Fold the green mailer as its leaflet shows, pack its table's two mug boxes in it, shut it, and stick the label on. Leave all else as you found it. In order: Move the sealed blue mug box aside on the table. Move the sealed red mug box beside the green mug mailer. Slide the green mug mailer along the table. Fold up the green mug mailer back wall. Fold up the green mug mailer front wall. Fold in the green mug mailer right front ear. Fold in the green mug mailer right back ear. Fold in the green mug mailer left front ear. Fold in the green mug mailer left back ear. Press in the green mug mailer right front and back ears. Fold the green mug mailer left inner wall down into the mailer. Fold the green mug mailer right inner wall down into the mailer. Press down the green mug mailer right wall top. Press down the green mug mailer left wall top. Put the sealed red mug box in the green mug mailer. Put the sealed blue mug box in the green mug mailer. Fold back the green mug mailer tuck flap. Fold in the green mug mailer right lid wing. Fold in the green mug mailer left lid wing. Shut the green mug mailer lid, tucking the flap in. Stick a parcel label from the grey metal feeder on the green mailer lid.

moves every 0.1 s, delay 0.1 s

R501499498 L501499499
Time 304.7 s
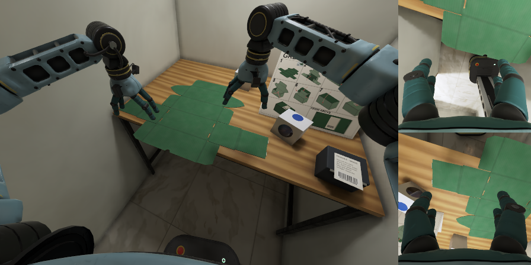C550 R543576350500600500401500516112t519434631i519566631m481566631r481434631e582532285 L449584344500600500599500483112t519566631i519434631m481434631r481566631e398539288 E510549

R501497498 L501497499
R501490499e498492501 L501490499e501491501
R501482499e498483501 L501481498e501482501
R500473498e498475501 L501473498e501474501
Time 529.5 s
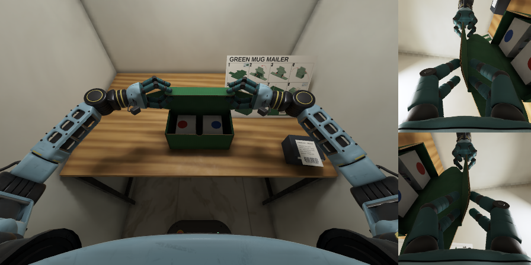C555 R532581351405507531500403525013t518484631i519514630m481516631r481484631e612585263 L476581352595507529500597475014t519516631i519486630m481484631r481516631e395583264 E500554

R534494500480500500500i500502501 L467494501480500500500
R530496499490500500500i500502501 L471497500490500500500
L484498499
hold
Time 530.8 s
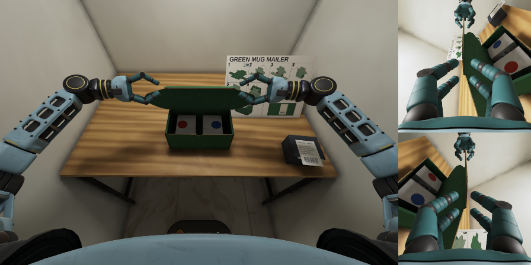C555 R544580354406520529500418558021t518481631i519518631m481519631r481481631e617577264 L465580354594520527499582442021t519519631i519481631m481481631r481518631e391575266 E500554

R515500513463508495500 L486500513463492506500e505477521
R515499513463508495500 L486500514463492506500
R515499514463508495500e488479527 L486499514463492506500
R515499514463509495500 L486499514463492506500
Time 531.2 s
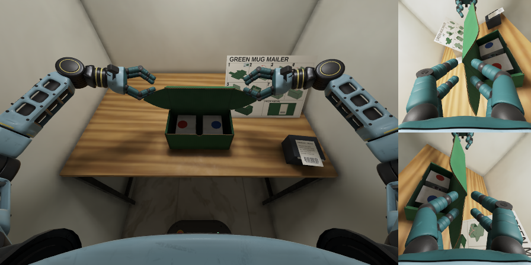C555 R550581359411540523504456590021t518481631i519519631m481519631r481481631e615568273 L459581360589540521502544410022t519519631i519481631m481481631r481519631e394566274 E500554

R514500514464509494500 L486499514464492506500
R509505511470507495500 L490505511470493506500
R502516506482504497500 L497516506
R495525502 L504525501493498502500
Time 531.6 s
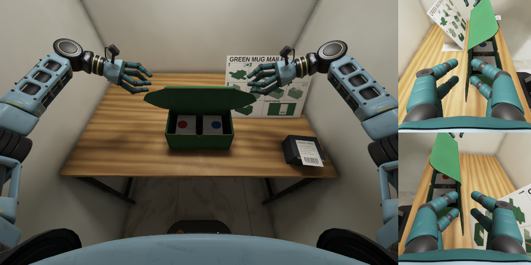C555 R554582363416552512511495599021t518481631i519519631m481519631r481481631e609564281 L454582364585552510508505400022t519519631i519481631m481481631r481519631e401561283 E500554

R492530499 L508530499
R493525498 L507525498
R496515499 L504515499
L502506499
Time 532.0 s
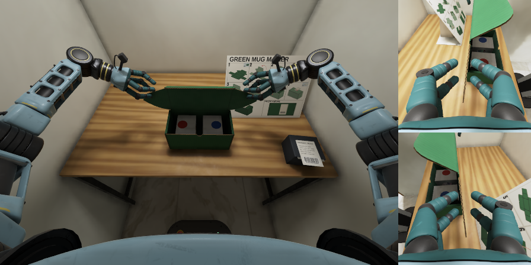C555 R552592364416553511512498599021t518481631i519519631m481519631r481481631e607567281 L457591364584554509509502400022t519519631i519481631m481481631r481519631e402565283 E500554

hold
hold
R500499498
R500499497501500499500t500505500i500495500m500495500r500505500 L500499497501500500500t500495500i500504500m500505500r500496500
R501499496503498499500 L501499496503501501500
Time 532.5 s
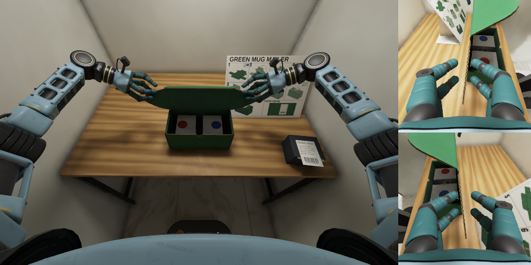C555 R552592364416553511512498599021t518481631i519519631m481519631r481481631e608567281 L457592365584554509509503400022t519519631i519481631m481481631r481519631e402565283 E500554

R501499496503498499500t500505500i500495500m500495500 L501499495503501501500t500495500i500504500r500496500
Rt500505500i500495500m500495500r500505500 Lt500495500i500504500m500505500r500496500
Rt500505500i500495500m500495500r500505500 Lt500495500i500504500m500505500r500496500
R500500498501500500500t500505500i500495500m500495500r500505500 Lt500495500i500504500m500505500r500496500
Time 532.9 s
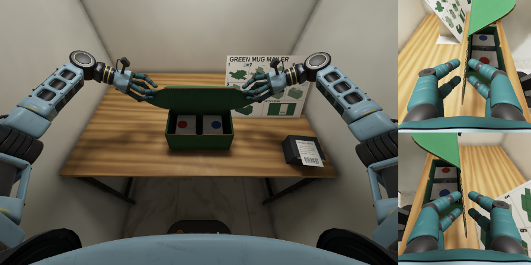C555 R552592363416554511510495599010t518487631i519514631m481514631r481486631e608567281 L457592364584554510508505400012t519513631i519485631m481486631r481515631e401565282 E500554

R500500497501504500500t500505500i500495500m500495500r500505500 L500500497500496500500t500495500i500504500m500505500r500496500
R500500494500511500500t500505500i500495500m500495500r500505500 L500500494500489499500t500495500i500504500m500505500r500496500
R500500491500517501500t500504500i500495500m500495500r500505500 L500500491500483499500t500495500i500504500m500505500r500496500e476500475
R499499489500520501500t500501500i500499500m500499500r500501500 L500499489500480499500t500497500i500504500m500505500r500496500
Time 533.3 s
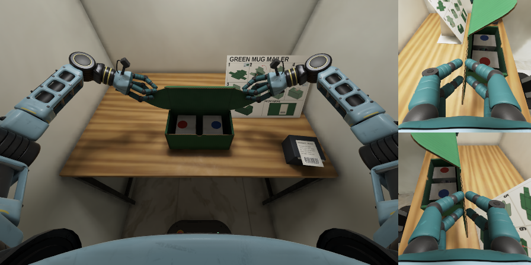C555 R552593363417554515515494599000t518493631i519508631m481509631r481491631e610568278 L457593363583554514513505401002t519507631i519489631m481491631r481510631e399566279 E500554

R498500488500521502500t500506497i500491496m500490496r500508496 L501499489500479499500i500505500m500500499r500495500
R498500488499521502500t500511494i500483491m500482490r500516491e522492472 L502500488500479498500i500505500m500500499r500501500
R497500488499521502500t500515492i500478487m500477487r500521488 L503500488500479498500t500494497i500508496m500511495r500492496
R497500487499521501500i500480488 L503500487499479498500t500488494i500515492m500520491r500485492
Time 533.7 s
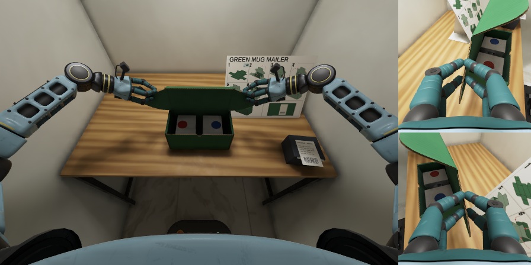C555 R552593360423553535539495592000t519494631i519506631m481508632r481494630e619567268 L457593361577553534537505407000t519505632i519492632m481490632r481508631e390565269 E500554

R495500485499521501500r500519489 L505500485499479499500t500484491i500521487m500526486r500479488
R491501482499521501500 L509500482499479499500
R486501480499520502500 L513501480499479499500r500482490
R481500479498519502500t500513493m500478487 L519500479498480498500
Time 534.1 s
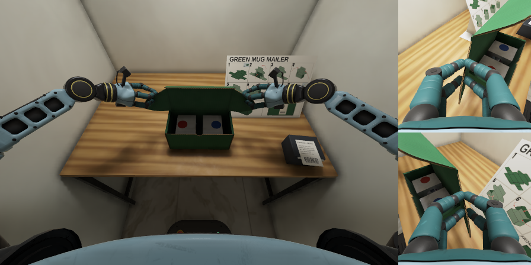C555 R550593356434553553561496579000t519495631i519505630m481508631r481495630e625562260 L459593357567553552560504420000t519505631i519494630m481492632r481505630e384561261 E500554

R475500481498519502500 L524500480498481498500r500481489
R471499484499518501500 L529499483498482498500
R469499488499518501500 L531499488499482498500e509511515
R467498494499518501500 L532498493499483499500
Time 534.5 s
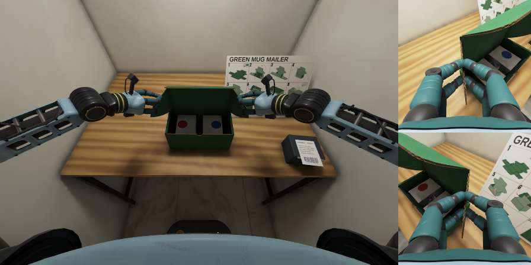C555 R543593350447553566577499563000t519496630i519506631m481507630r481493631e626561258 L465593350554553565577502436000t519504630i519493630m481493631r481506630e383560259 E500554

R471501494502514500500m500481489 L527501493503486500500
R480507489508508498500 L518507489509492501500t500489494
R488514484514502496500i500474487r500525486 L510514484514497502500m500520488r500475486
R492518481516499495500t500504498i500476490m500487493r500522489e500515488 L506518481516500504500t500494497i500523490m500516491r500478489
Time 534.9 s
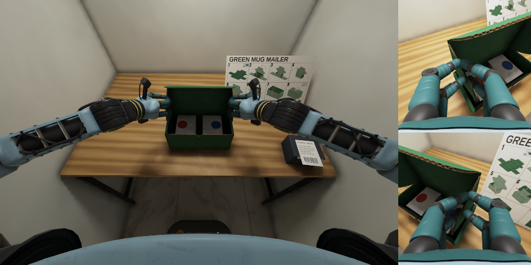C555 R536593347460550577588498547000t519501627i519512631m481503629r481489633e621568263 L473593347541550577588503452000t519499628i519487631m481497630r481511632e386565264 E500554

R493521482516498495500t500498501i500485495m500496498r500512494 L505521482516501505500t500501501i500513496m500507497r500488495
R494523484515498495500t500494502i500490497m500501500r500508496 L504523485515502505500t500504502i500509498m500503499r500492497
R496525486515498495500t500495502i500489497r500508496 L502525486515502505500t500503501r500492496
R499527489515499494500t500499500i500484495m500496498r500512494 L499527489515501504500t500500499i500514496m500507497r500488494
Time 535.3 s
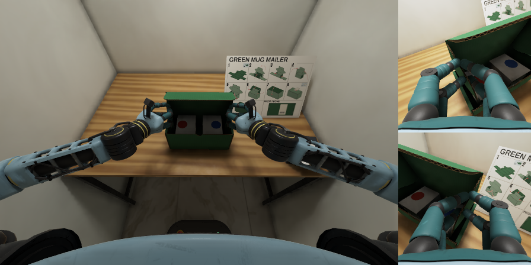C555 R534599341464531588589484543001t519498629i519516632m481505629r481488633e622576257 L474599341538531587588517456000t519501630i519485632m481496631r481512633e386574258 E500554

R501524492512499495500m500495498 L498524492512500504500e503521484
Rr500512495 L499516496507500503500t500498499i500515495
R500509500t500501500
R500505502499500498500
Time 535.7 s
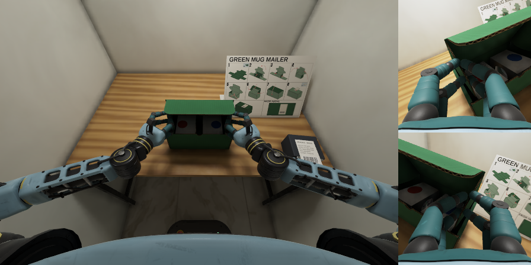C555 R535604338464519591588475540002t519498628i519516633m481504629r481488633e621580253 L474604338537519591588526459000t519500629i519485632m481496631r481512633e387579254 E500554

Lt500498500i500516495m500508496r500486494
Lt500498499i500518494m500509495r500485493
Lt500497499i500519493m500510495r500483492
Lt500501500i500515495m500506497r500487494
Lt500517503i500500498m500490500r500502497
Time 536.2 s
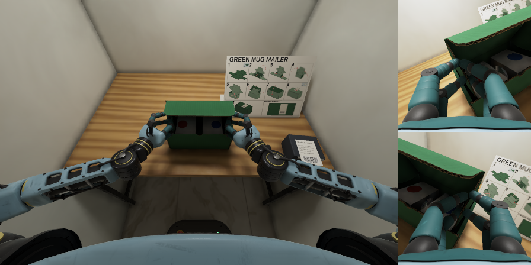C555 R535604337465519592588474539001t519498629i519516633m481504629r481488633e621580253 L474604338536518591588526460000t519499628i519485632m481497630r481512633e387579253 E500554

Lt500533503i500483499m500472501r500519498
Lt500536502i500477499m500467501r500525499
Li500476499m500473501r500524500
Li500482498r500514499
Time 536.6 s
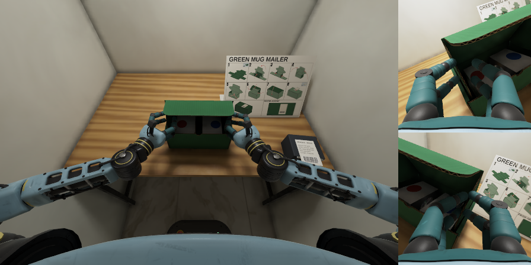C555 R535604337465519592588474539000t519498629i519513632m481504629r481488633e621580252 L474605338537520591587526459045t519531632i519470632m481472632r481529632e387579253 E500554

Rt500501500i500485494m500495498r500514494 Li500491499r500506499
Rt500502499i500483493m500493497r500515493 Li500499500
Rt500503499i500482493m500492497r500516493 L498499496495501499500i500503501
Rt500503498i500481492m500491496r500518492 L497497488487504496500i500504501
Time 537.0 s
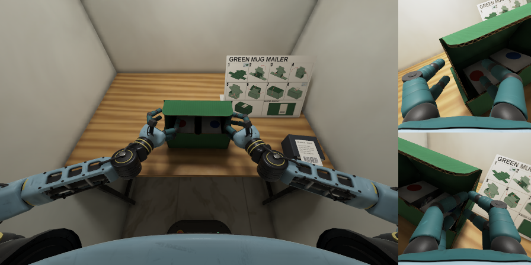C555 R535604337465519591588475540000t519499629i519513632m481503629r481488633e621580252 L474605338537520591587527459064t519538631i519458630m481463632r481538631e387579253 E500554

Rt500504498i500480491m500490495r500519491 L496495482481506494500
Rt500498501i500489496m500499499r500510496 L494493479478507494500
Rt500496502i500490497m500501500r500508496 L491492480478509496500
L487491484479511500500
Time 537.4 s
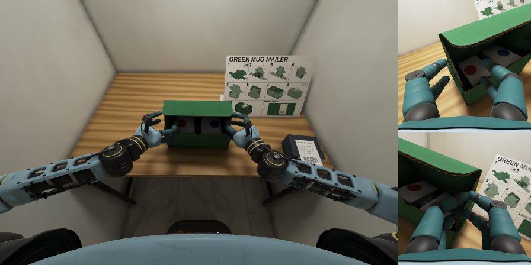C555 R535604337465519591588475540000t519500628i519512632m481503629r481488633e621580252 L473604333543535583586513450060t519538631i519462631m481462632r481539631e383571252 E500554

Rt500501500i500486495m500496498r500512495 L483490489481513503500
Rt500507496i500478490m500488494r500520490 L479488495483514507500
Rt500511494i500472486m500482490r500526486 L477486499486516509500
L479483503487517511500
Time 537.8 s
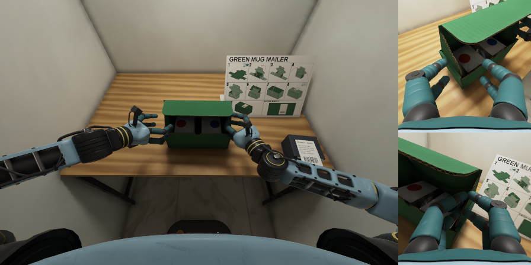C555 R535604337464519591588474540000t519499629i519512632m481503629r481488632e621580252 L468601328552554566578502437060t519538631i519462631m481462632r481539631e378558248 E500554

Rt500502499i500481492m500493496r500518492 L484480506489519511500
Rt500495503i500491497m500502501r500509497 L490476508489521512500
Rt500495502 L495472511490523512500
Ri500491497 L500468513491524513500
